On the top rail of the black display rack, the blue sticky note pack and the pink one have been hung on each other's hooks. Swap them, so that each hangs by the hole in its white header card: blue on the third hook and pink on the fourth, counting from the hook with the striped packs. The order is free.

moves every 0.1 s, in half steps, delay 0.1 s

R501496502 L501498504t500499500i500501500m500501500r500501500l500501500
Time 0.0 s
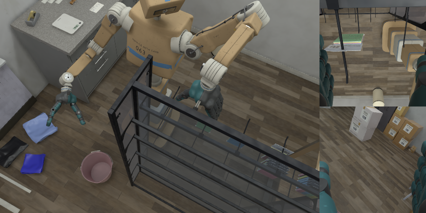C563 R381816384510523403410462481156t500404681i543593684m514593684r486593684l457593684e412805522 L559725365501600500411501546156t500597680i543407683m514407683r486407683l457407683e607655434

L504486505498500501500t500494500i500506500m500506500r500506500l500506500
L508470506493500504500t500488500i500512500m500512500r500512500l500512500
L515446508488500508500t500488500i500512500m500512500r500512500l500512500
L522424510484500509500t500490500i500511500m500511500r500511500l500511500
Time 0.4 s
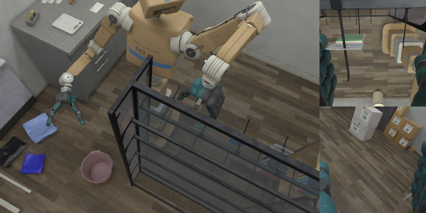C563 R381816384511523403409462481156t500404681i543593684m514593684r486593684l457593684e412804522 L560721365499600496411501546147t500589681i543416684m514416684r486416684l457416684e609656435

L528408511480500510500t500490499i500511500m500511500r500511500l500511500
L529398513478502510500t500490500i500511500m500511500r500511500l500511500
L529394513479502512500t500490500i500504500m500504500r500504500l500504500
L529394515477500513500t500497500i500504500m500504500r500504500l500504500
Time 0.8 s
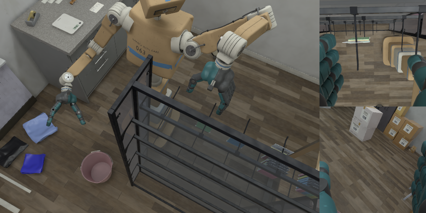C563 R381815384511523403410462481156t500404681i543593684m514593684r486593684l457593684e412804522 L565701367490598481412500547123t500577681i543429684m514429684r486429684l457429684e621663440

L529394515476500511500t500497500
L532394516476500511500t500501500i500499500m500499500r500499500l500499500
L532396518477500513500t500493500i500502500m500502500r500502500l500502500
L532396518475500513500t500499500i500501500m500501500r500501500l500501500
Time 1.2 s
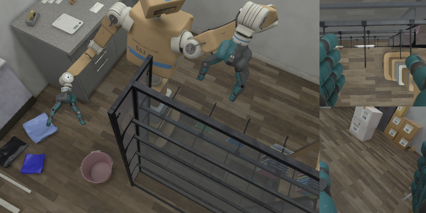C563 R381816384511523403410462481156t500404681i543593684m514593684r486593684l457593684e412804522 L572678369481591463412500547119t500574681i543430684m514430684r486430684l457430684e625666446

L534396517475500513500t500496500
L534394517473500514500t500487501i500506500m500506500r500506500l500506500
L532402516475500513500t500498500i500501500m500501500r500501500l500501500
L527410515476500511500t500491500i500504500m500504500r500504500l500504500
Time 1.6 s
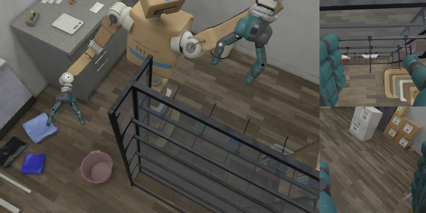C563 R381815384511523403410462481156t500404681i543593684m514593684r486593684l457593684e412804521 L580653372470579446412499547107t500567681i543434684m514434684r486434684l457434684e625665454

L520428513481500507500t500505499i500498500m500498500r500498500l500498500
L515448510487500506500
L508470506491500505500
L503486503
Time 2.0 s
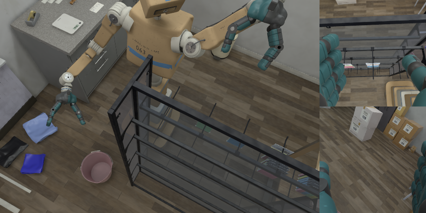C563 R381816384510523403410462481156t500404681i543593684m514593684r486593684l457593684e412804521 L583642373467572439412500548110t500569681i543433684m514433684r486433684l457433684e623663457

hold
hold
hold
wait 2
L498496509
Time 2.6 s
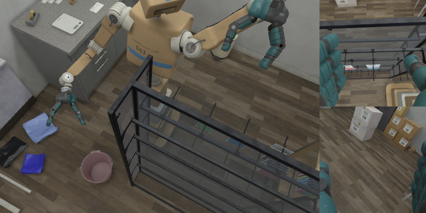C563 R381816384510523403410462481156t500404681i543593684m514593684r486593684l457593684e412804521 L584642373466571438412500548113t500571681i543432684m514432684r486432684l457432684e624663458

L498494509
hold
hold
hold
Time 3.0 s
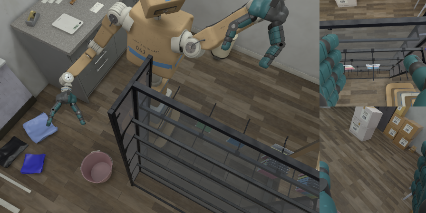C563 R381816384510523403410462481156t500404681i543593684m514593684r486593684l457593684e412804521 L583641374466571438412500548113t500571681i543432684m514432684r486432684l457432684e623663458

R501500502 L499500504
R501504504e501508496 L499504504e498504499
R501512504e499516496 L499512504e496512499
R499520504e499522496 L499518504e496518499
R499524502e499528496 L499524504e496526499
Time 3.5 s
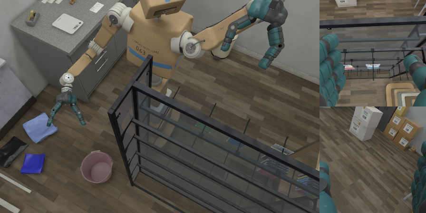C563 R381817384510523403410462481156t500404681i543593684m514593684r486593684l457593684e412806521 L583643373466571438412500548113t500571681i543432684m514432684r486432684l457432684e623664458

R499530502e499536496 L499532504e496532499
R501538502e499542496 L501540504e498540499
R501544502e501544496 L501544504e501544498
R501550502e503544495 L499550504e507550494
